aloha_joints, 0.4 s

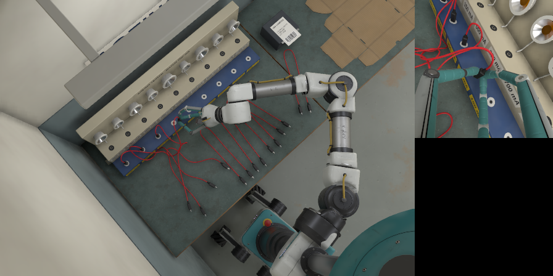R joints 94 60 -88 108 -110 41 -68, 688 -118 101, 64 42 -65, 55 -83 0, 4, tips 0 -16 197, 0 3 198, -6 2 200. Torso joints 231. Base. Camera 381 68 1525, 12 -13 -98, -77 -64 0
[1.647, 1.050, -1.540, 1.885, -1.918, 0.718, -1.190, 0.02, 0.000, -0.016, 0.197, 0.000, 0.003, 0.198, -0.006, 0.002, 0.200, 0.231, 0.000, 0.000, 0.000]

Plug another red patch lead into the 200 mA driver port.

[1.574, 1.035, -1.537, 1.862, -2.067, 0.539, -1.104, 0.36, 0.000, 0.014, 0.185, -0.038, -0.022, 0.171, 0.039, -0.023, 0.170, 0.230, 0.000, 0.000, 0.000]
